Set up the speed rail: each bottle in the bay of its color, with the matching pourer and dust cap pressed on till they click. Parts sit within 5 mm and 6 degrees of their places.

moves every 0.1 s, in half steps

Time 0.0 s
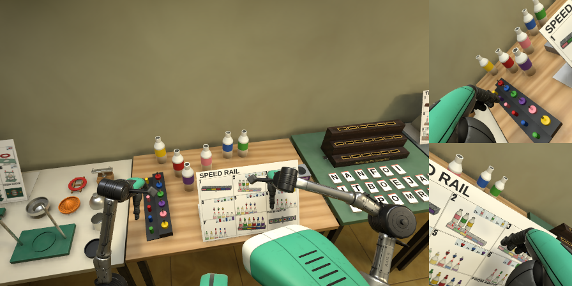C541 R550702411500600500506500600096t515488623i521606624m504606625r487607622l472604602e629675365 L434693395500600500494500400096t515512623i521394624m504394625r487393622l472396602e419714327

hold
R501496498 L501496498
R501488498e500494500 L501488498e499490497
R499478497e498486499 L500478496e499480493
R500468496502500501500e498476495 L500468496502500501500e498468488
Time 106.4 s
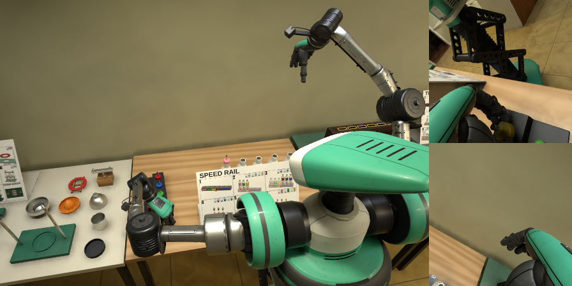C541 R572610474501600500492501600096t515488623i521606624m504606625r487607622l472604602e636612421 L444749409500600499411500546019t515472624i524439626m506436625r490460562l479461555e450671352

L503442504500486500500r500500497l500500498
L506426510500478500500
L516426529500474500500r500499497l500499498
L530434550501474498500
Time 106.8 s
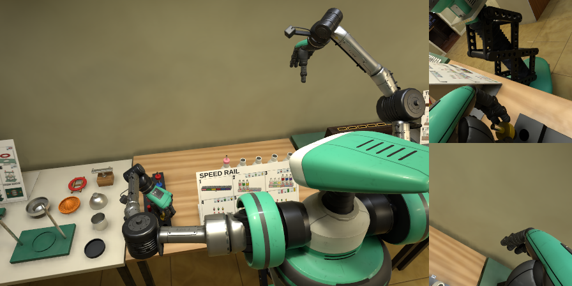C541 R572610474501600500492501600096t515488623i521606624m504606625r487607622l472604602e636612421 L445737410499600499407500536019t515472624i525439626m506436625r491460559l479461554e449667348

L546444567499474497500
L557452577500472500500r499499499l500499499
L566460577500472500500
L574462570500472500500e505504530
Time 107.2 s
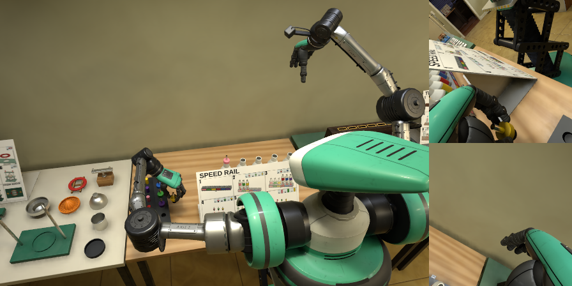C541 R572610474501600500492501600096t515488623i521606624m504606625r487607622l472604602e636612421 L457724427500600499401500514019t515472624i525439626m506436625r490459557l479459552e450669355

L578464566500472500500r500499499l500499499
L583466562502472501500
L588470555503472499500
L591470550501472498500
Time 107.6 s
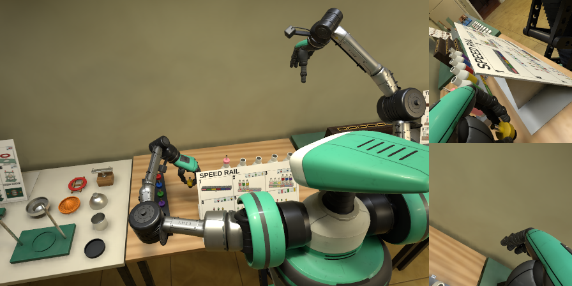C541 R572610474501600500492501600096t515488623i521606624m504606625r487607622l472604602e636612421 L474717441500600499400500493019t515472624i525439626m506436625r490458556l478458551e451671361

L593470547501472498500
L597470544502472501500
L599472539502472501500
L599474536501472498500e511500535
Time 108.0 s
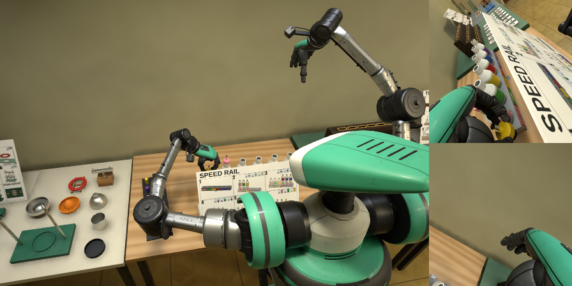C541 R572610474501600500492501600096t515488623i521606624m504606625r487607622l472604602e636612421 L494711451500600499404500473019t515472624i525439626m506436625r490458556l478458551e452673368

L600474534501472498500
L600474534502472501500
L600476532502472501500t504474491r500499499
L600478532500474500500
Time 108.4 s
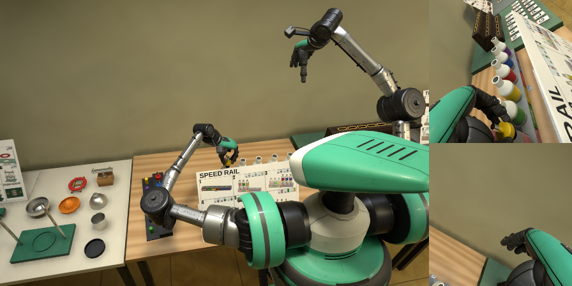C541 R572610474501600500492501600096t515488623i521606624m504606625r487607622l472604602e636612421 L512706459500600499410500456019t515472624i525439626m506436625r490458556l478458551e456673378

L601480535501474498500
L599480539503472499500e539494563
L598486540502472501500e544490566
L594490540502472501500
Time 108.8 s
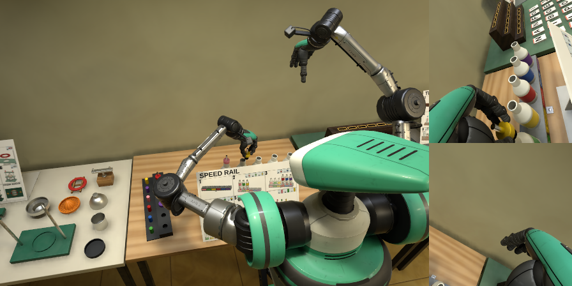C541 R572610474501600500492500600096t515488623i521606624m504606625r487607622l472604602e636612421 L536702468500600500422500437019t516472624i525439626m506436625r490457556l478458551e464672392

L578506536500472500500
L557518530502472501500
L532530517502478501500
L511534506503484499500
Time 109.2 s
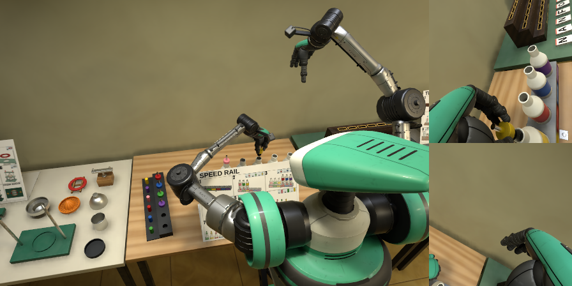C541 R573610474501600500492501600096t515488623i521606624m504606625r487607622l472604602e636612421 L549704475500600500434500425019t516472624i525439626m506436625r490457556l478458551e472673401

L500524500501490498500
hold
hold
L500500500
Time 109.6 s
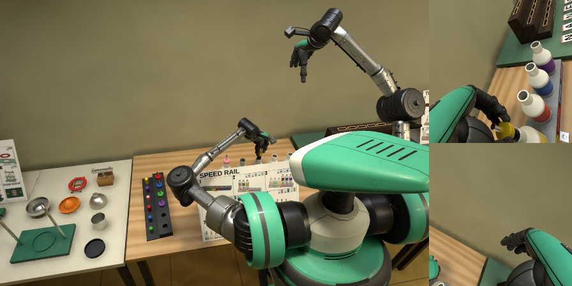C541 R572610474501600500492501600096t515488623i521606624m504606625r487607622l472604602e636612421 L549708475501600500439501421019t516472624i525439626m506436625r490457556l478458551e472675400

hold
L500502500
L497506501499500502500
L497510501t504474491i496516495
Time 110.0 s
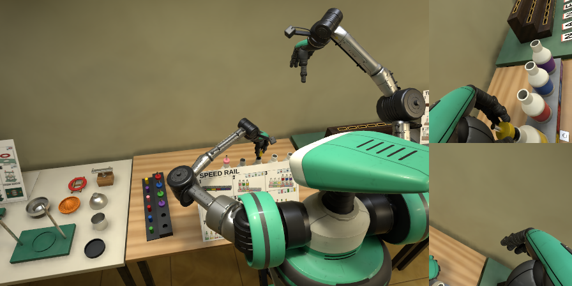C541 R572610474501600500492501600096t515488623i521606624m504606625r487607622l472604602e636612421 L549708475500600500439500421019t516472624i525439626m506436625r490457556l478458551e472675400

L500510500
L501510498
L500510500
L500514500
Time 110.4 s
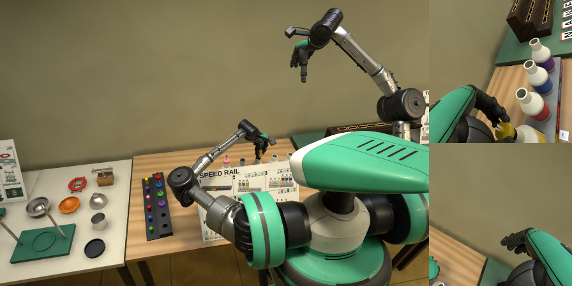C541 R572610474501600500492500600096t515488623i521606624m504606625r487607622l472604602e636612421 L549710475500600500439500421019t517472624i523439627m505437625r490457556l478458551e472675400

L500516500
L497520501
L497522501
L497518501
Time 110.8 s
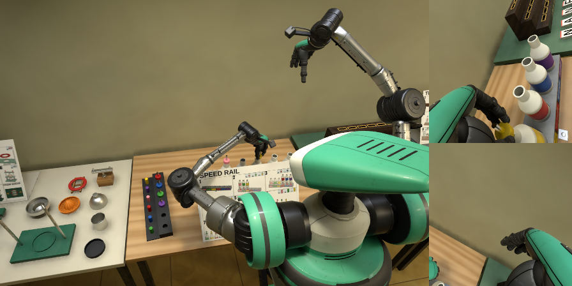C541 R572610474501600500492501600096t515488623i521606624m504606625r487607622l472604602e636612421 L549713475500600500439500421018t518472624i523440626m505437625r490457556l478458551e472677400

L498514499t500474490i498515494
L498514499
L500514500
L497516501
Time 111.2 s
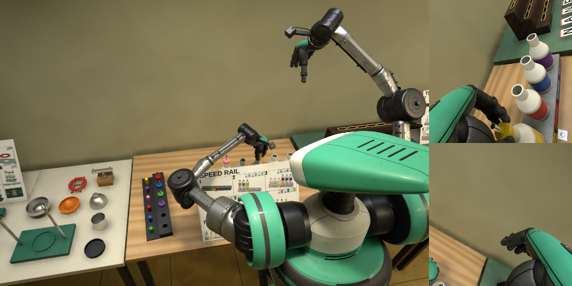C541 R573610474501600500492500600096t515488623i521606624m504606625r487607622l472604602e636612421 L549715475500600500439500421018t518472624i524440626m505437625r490457556l478458551e472678400

L497518501
L496520500
Lt499474491
L497500501499500502500
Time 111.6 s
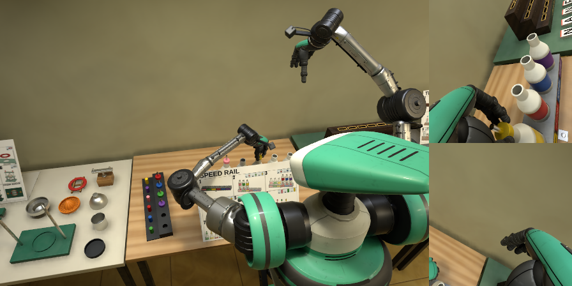C541 R573610474501600500492500600096t515488623i521606624m504606625r487607622l472604602e636612421 L549715475501600500439501421018t517472624i524440626m505437625r490457556l478458551e472678399

hold
L499502502
hold
hold
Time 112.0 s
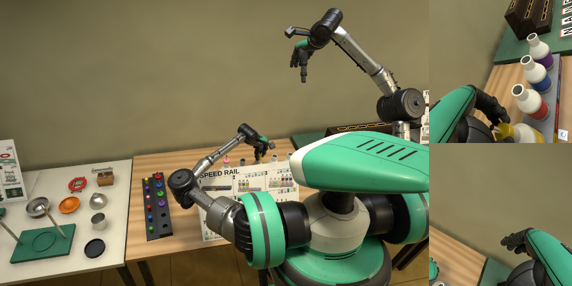C541 R572610474501600500492501600096t515488623i521606624m504606625r487607622l472604602e636612421 L549715475500600500439500421018t517472624i524441626m505437625r490457556l478458551e472678399

hold
L498500499t499486496i498507498m500506498
L497498501t501500500i500501500m500501500
L497498501t500501500i500499500m500499500
L498494499t500501500i500498500m500498500
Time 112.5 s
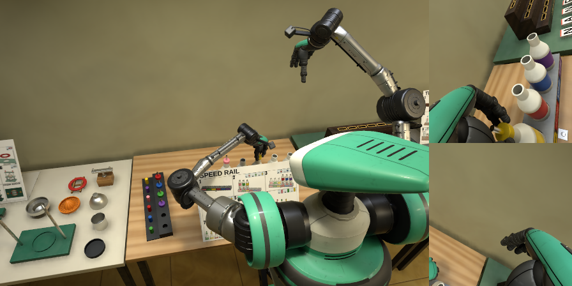C541 R572610474501600500492501600096t515488623i521606624m504606625r487607622l472604602e636612421 L549714475500600500439500421021t517474625i524440626m505436625r490457556l478458551e472678399

L500484500t500501500i500498500m500498500
L500468500t500502500i500497500m500497500
L496442498t499507500i500489500m500492500r500501504l500501503
L487422495t499509500i500486500m500490500
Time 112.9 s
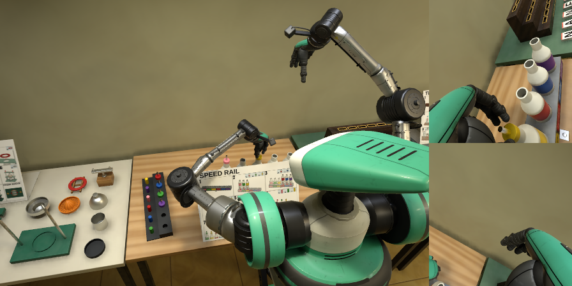C541 R572610474501600500492501600096t515488623i521606624m504606625r487607622l472604602e636612421 L549710475500600500439500421026t517476624i524437626m505433625r490457556l478458551e472675400

L462420491t499506500m501492500r500502507l501502506
L437434487r500501504l500501503
L412458483t499500500l500500503
L398478480r500500502l500500502e449486442
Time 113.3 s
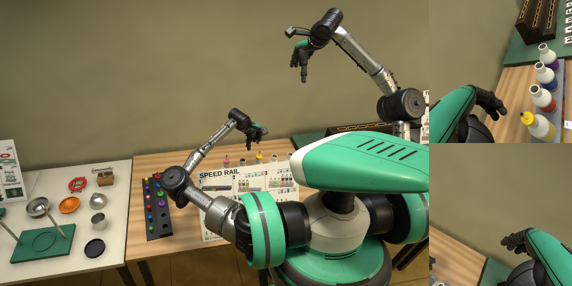C541 R573610474501600500492501600096t515488623i521606624m504606625r487607622l472604602e636612421 L536694473500600501439500421044t516483624i524424626m506424625r490459562l478460556e466670394

L393498480e450490435
L393510480r500500502
L394520478r500500502l500500501
L395522481
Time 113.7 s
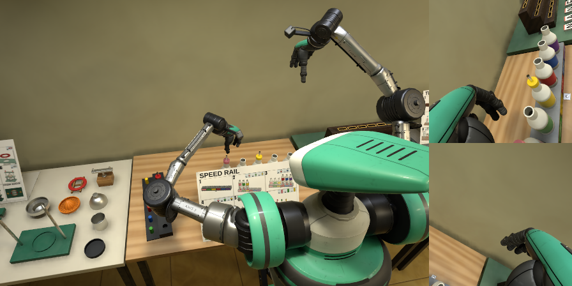C541 R572610474501600500492501600096t515488623i521606624m504606625r487607622l472604602e636612421 L516695468500600500439500421044t515483624i524424626m506424625r490459564l478460558e456669379

L396530479
L396534479l501501501
L398536480
L399538481
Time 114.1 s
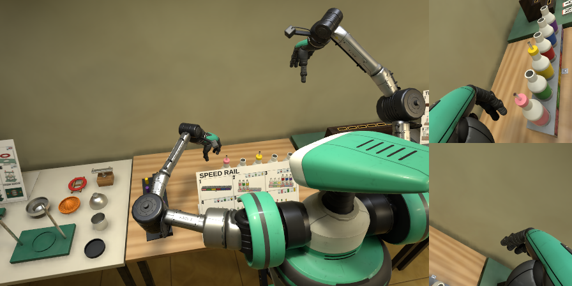C541 R572610474501600500492501600096t515488623i521606624m504606625r487607622l472604602e636612421 L494701463500600500439500421044t515483624i524424626m506424625r490459566l479461559e451669366

L399542481
L401544482
L401546482
L402548480
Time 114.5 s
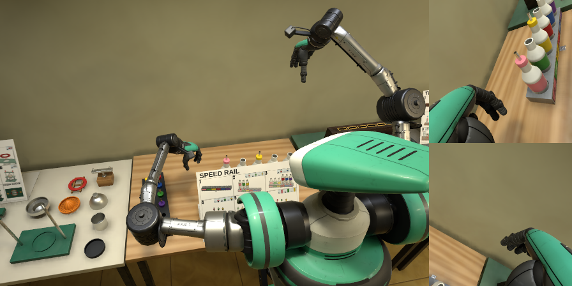C541 R572610474501600500492501600096t515488623i521606624m504606625r487607622l472604602e636612421 L470712458500600500439500421044t515483624i524424626m506424625r490459566l479461560e450668357

L404550481
L406552482
L407556483
L409558484e502506505
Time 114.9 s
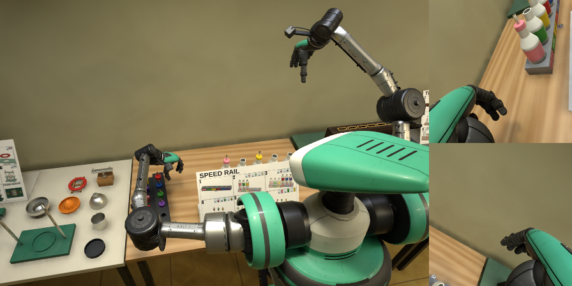C541 R572610474501600500492500600096t515488623i521606624m504606625r487607622l472604602e636612421 L450723453500600500439500421044t515483624i524424626m506424625r490459566l479461560e450669355

L415560485
L428556487
L451550490
L471538494
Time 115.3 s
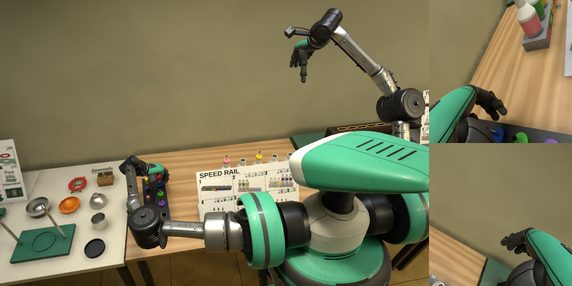C541 R572610474501600500492500600096t515488623i521606624m504606625r487607622l472604602e636612421 L435735450500600500438500421044t515483624i524424626m506424625r490459566l479461560e450672358

L488520496
L498506499
hold
hold
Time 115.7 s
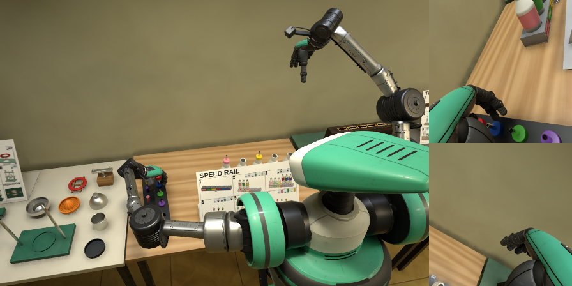C541 R572610474501600500492501600096t515488623i521606624m504606625r487607622l472604602e636612421 L433738449500600500439500421044t515483624i524424626m506424625r490459566l479461560e451673359

hold
L504514497
L506530497t500497500i499505500m500503500
L505544498t500495500i499507500m500505500
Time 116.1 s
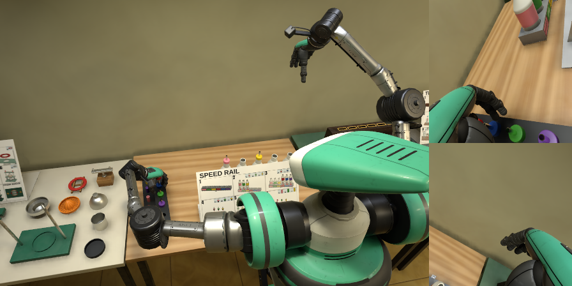C541 R572610474501600500492501600096t515488623i521606624m504606625r487607622l472604602e636612421 L434740449500600500439499421044t515483624i524424626m506424625r490459566l479461560e451674359

L500548500t500495500i500507500m500505500
L500542500t500495500i500507500m500505500
L500528500t500496500i500507500m500505500
L500514500502500501500t500496500i500507500m500505500
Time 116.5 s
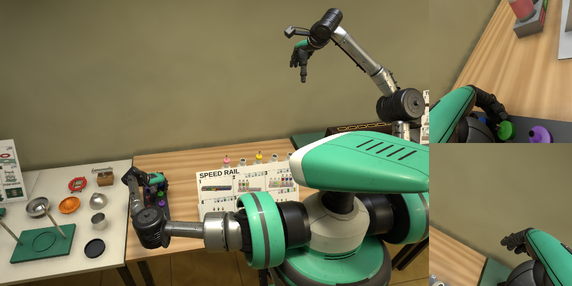C541 R572610474501600500492501600096t515488623i521606624m504606625r487607622l472604602e636612421 L434749449500600499439499421030t515477625i524433626m506430625r490459566l479461560e452677361

Lt500495500i500508499m500505500
Lt500495500i500502499m500505500
Lt500499500m500505500
Lt500497499i499503499m500501499
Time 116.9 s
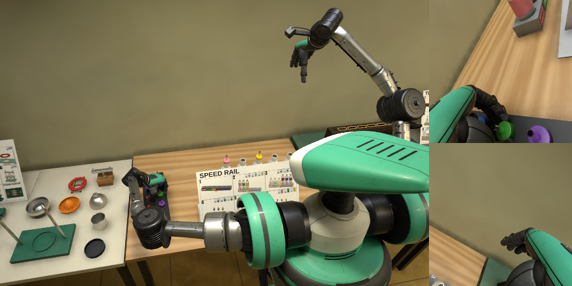C541 R572610474501600500492501600096t515488623i521606624m504606625r487607622l472604602e636612421 L434750449499600500438500421023t515474625i524437626m506435626r490459566l479461560e452678361

Lt501488497i499509498m500505498r500500499l500500499
Lt502480494i498512497m499508496r500500497l500500497
Lt502480494i498512496m499509496l501500497
L498496499t502480494i498512496r500500497
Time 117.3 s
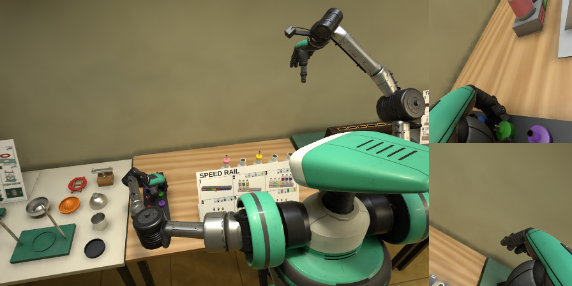C541 R572610474501600500492501600096t515488623i521606624m504606625r487607622l472604602e636612421 L434750449500600500438500421020t515472624i524438626m506436625r490460563l479461557e452678361

L498482499t502480494m500509496r500500497l501499498
L500464500500498500500t502479494i498513496l500500498
L508446502t502477493i497514496m500510496r500500497l500500498
L520436504500498500500t502476492r500500497l500500498
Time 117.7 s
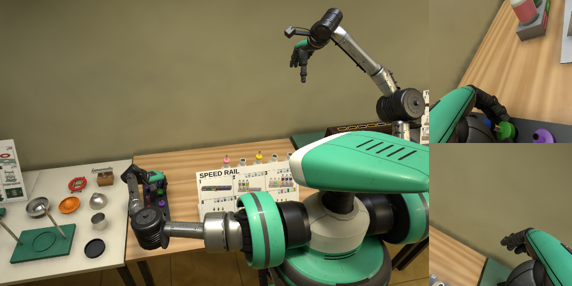C541 R572610474501600500492501600096t515488623i521606624m504606625r487607622l472604602e636612421 L435744449499600500439500421020t514472624i525439626m506437625r490460560l479461555e451675359

L544432514i497513495m500511496l500499498
L567436528498496499500t504475492i497514495r500499498l500499498
L579440544
L583448553501498498500t504474491i497514495m499511495r499499498l500499498e504494527
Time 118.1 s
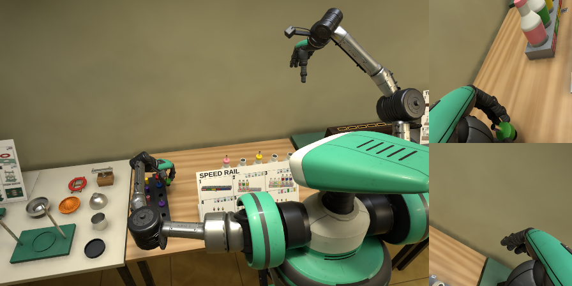C541 R572610474501600500492501600096t515488623i521606624m504606625r487607622l472604602e636612421 L447730455500600500441499419020t514472624i524439626m507437625r491459558l479460552e450672358

L581454561501498498500t504473491
L579456564500496500500r499499499l500499499
L578462566500496500500r500498499
L579462569
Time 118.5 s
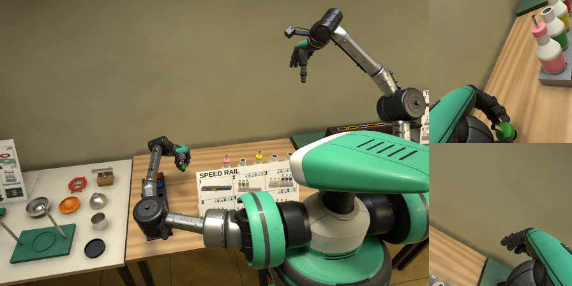C541 R572610474501600500492501600096t515488623i521606624m504606625r487607622l472604602e636612421 L463721469500600500443500418019t514472624i524439626m506437625r490458556l478458551e452672368

L580464567500498500500
L582464563500496500500
L586466559
L591468550502496501500e529492556
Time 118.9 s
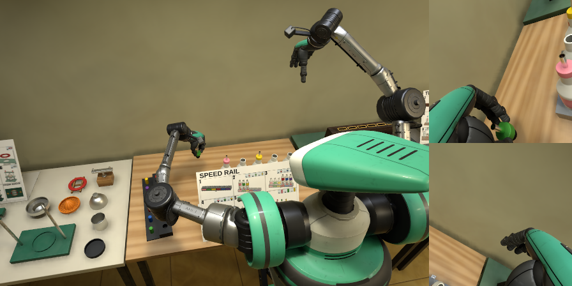C541 R572610474501600500492501600096t515488623i521606624m504606625r487607622l472604602e636612421 L478715482500600499445500417019t514472624i524439626m506437625r490457556l478458551e458674382

L598470538e526488545
L602470522502496501500
L604474500
L603478480501496498500
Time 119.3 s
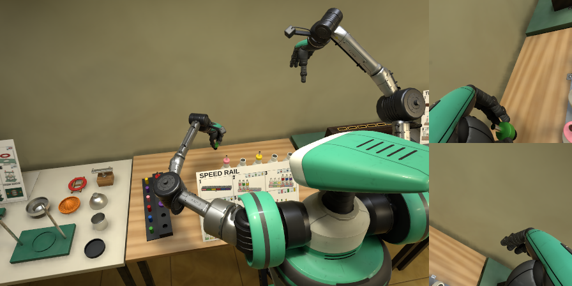C541 R572610474501600500492501600096t515488623i521606624m504606625r487607622l472604602e636612421 L499708490500600500447500415019t514472624i524439626m506437625r490457556l478458551e463672391

L600484460
L593488447500498500500
L584496440500496500500
L572502441e493496492
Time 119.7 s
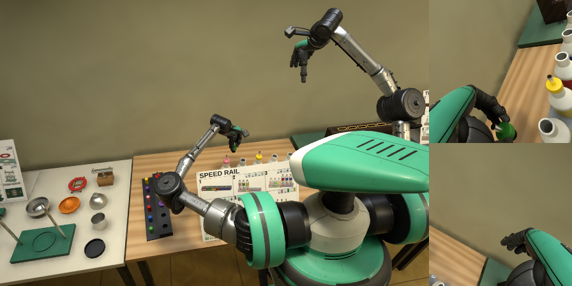C541 R572610474501600499492501600096t515488623i521606624m504606625r487607622l472604602e636612421 L522705480500600501449501414019t514472624i524439626m506437625r490457556l478458551e463672390

L550510452498498499500
L531514467
L513510484
L505504496
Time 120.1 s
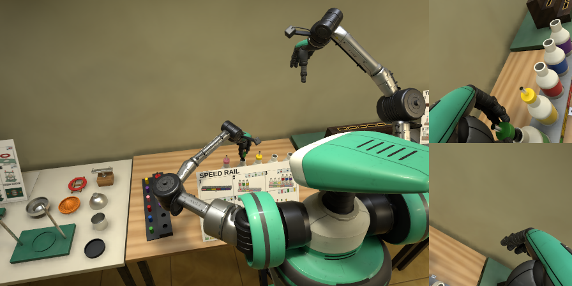C541 R572610474501600500492501600096t515488623i521606624m504606625r487607622l472604602e636612421 L530707473500600500450500413019t514472624i524439626m506437625r490457556l478458551e462672389

hold
hold
hold
L501502498498500499500
L502506496496500498500
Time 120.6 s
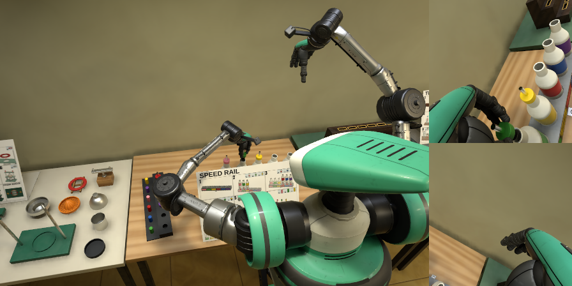C541 R572610474501600500492501600096t515488623i521606624m504606625r487607622l472604602e636612421 L530708473501600499450500413019t514472624i524439626m506437625r490457556l478458551e462672389

L501510498
L500510500
L500510500
L500510500
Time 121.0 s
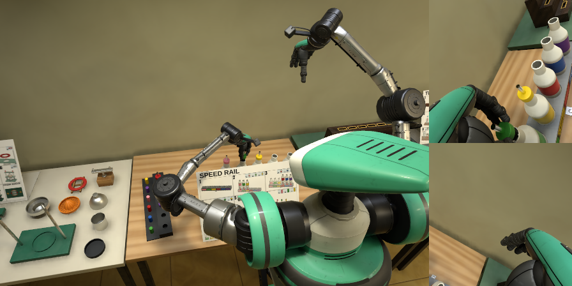C541 R572610474501600500492501600096t515488623i521606624m504606625r487607622l472604602e636612421 L530710473501600498450499413019t514472624i524439626m506437625r490457556l478458551e462673389

L500510500
L500510500
L500512500t505473490i498515494
L500512500
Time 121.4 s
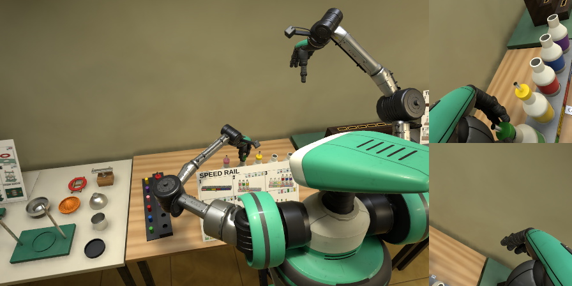C541 R572610474501600500492501600096t515488623i521606624m504606625r487607622l472604602e636612421 L530713473501600499450499413019t515472624i525439626m506437625r490457556l478458551e462674389

L500510500
L501510498
L501510498
L500510500
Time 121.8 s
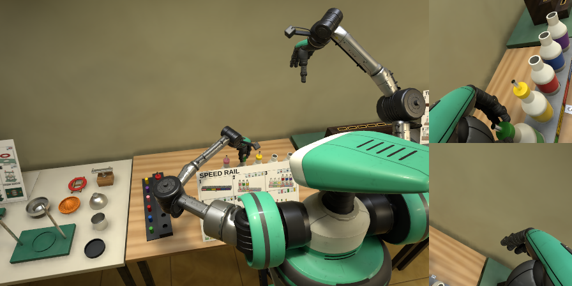C541 R572610474501600500492500600096t515488623i521606624m504606625r487607622l472604602e636612421 L530714473501600499450500413019t515472624i525439626m506437625r490457556l478458551e462675388

L500514500
L500518500
L500522500
hold
